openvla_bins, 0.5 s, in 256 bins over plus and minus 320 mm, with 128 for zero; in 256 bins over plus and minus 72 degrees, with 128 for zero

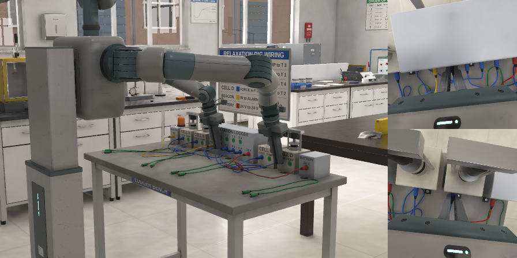R 350 129 2156, 21 93 31, 61 13 -78, 11. L 112 80 2462, 21 93 31, 61 12 -78, 11. Base. Camera 542, -1 -99 -17

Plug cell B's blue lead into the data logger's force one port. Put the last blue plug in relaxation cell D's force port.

128 128 128 128 128 128 47 128 128 128 128 128 128 46 128 128 128
